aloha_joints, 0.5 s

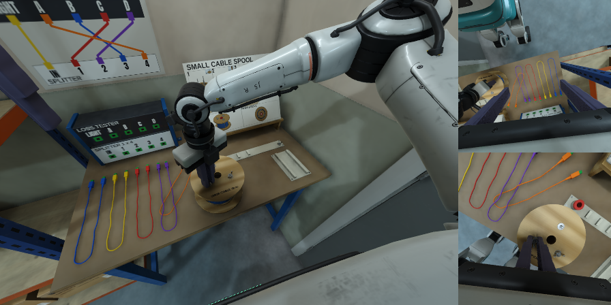R joints 111 15 -114 99 -72 70 46, 421 -33 117, 0 0 -100, 51 -86 0, 13. L joints 153 41 -120 95 -45 102 -133, 380 231 405, 0 0 -100, 0 100 0, 128. Torso joints 368. Base. Camera 147 -22 518, 67 -19 -72, -28 -96 0
[2.665, 0.720, -2.092, 1.666, -0.784, 1.787, -2.324, 1.00, 1.936, 0.262, -1.987, 1.731, -1.253, 1.223, 0.803, 0.10, 0.368, 0.000, 0.000, 0.000]

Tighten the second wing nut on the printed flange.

[2.664, 0.720, -2.092, 1.666, -0.784, 1.787, -2.325, 1.00, 2.027, 0.215, -2.100, 1.731, -1.154, 1.123, 1.856, 0.00, 0.368, 0.000, 0.000, 0.000]
